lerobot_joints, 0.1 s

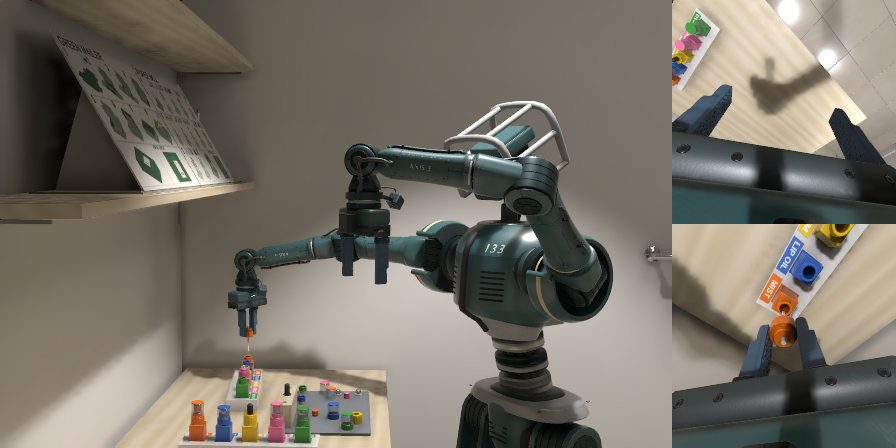R joints 99 74 -119 39 -74 80 -147, 377 -717 1011, -1 -1 -100, 94 35 -2, 27. L joints 132 23 -113 76 128 -96 47, 488 130 1289, 0 0 -100, 0 100 0, 110. Torso joints 487. Base. Camera 1217 1366 1485, -48 -88 -7, -88 48 0
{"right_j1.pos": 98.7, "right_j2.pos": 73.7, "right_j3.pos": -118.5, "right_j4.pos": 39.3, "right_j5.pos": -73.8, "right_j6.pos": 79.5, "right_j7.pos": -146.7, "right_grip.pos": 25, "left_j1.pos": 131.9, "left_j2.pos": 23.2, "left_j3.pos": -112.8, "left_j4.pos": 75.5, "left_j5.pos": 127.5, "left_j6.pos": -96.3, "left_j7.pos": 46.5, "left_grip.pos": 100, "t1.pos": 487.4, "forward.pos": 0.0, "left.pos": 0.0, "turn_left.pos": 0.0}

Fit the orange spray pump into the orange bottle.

{"right_j1.pos": 98.3, "right_j2.pos": 73.5, "right_j3.pos": -118.5, "right_j4.pos": 38.8, "right_j5.pos": -73.5, "right_j6.pos": 79.4, "right_j7.pos": -147.0, "right_grip.pos": 0, "left_j1.pos": 131.9, "left_j2.pos": 23.2, "left_j3.pos": -112.8, "left_j4.pos": 75.5, "left_j5.pos": 127.5, "left_j6.pos": -96.3, "left_j7.pos": 46.5, "left_grip.pos": 100, "t1.pos": 487.4, "forward.pos": -0.1, "left.pos": 0.1, "turn_left.pos": 0.0}
